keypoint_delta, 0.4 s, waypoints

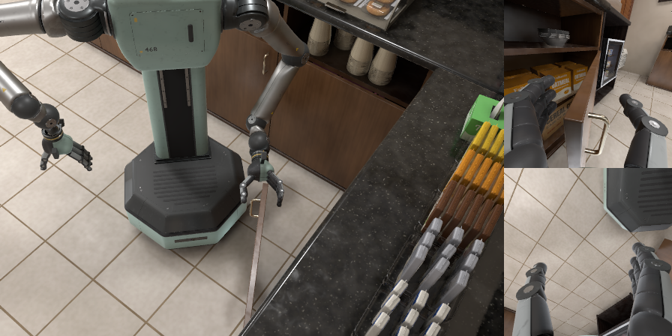R -563 1287 977, 0 100 0, 99 0 16, 126, tips 0 -75 145, 23 74 147, 0 74 147, -23 74 147. L 96 1291 861, 3 5 -100, -100 1 -3, 99, tips 0 59 145, 23 -58 147, 0 -58 147, -23 -58 147. Camera 1915, 4 79 61, 100 -5 0

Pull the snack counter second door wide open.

R500500500 L458498510487505503496505495t500500500i500500500m500499500r500500500
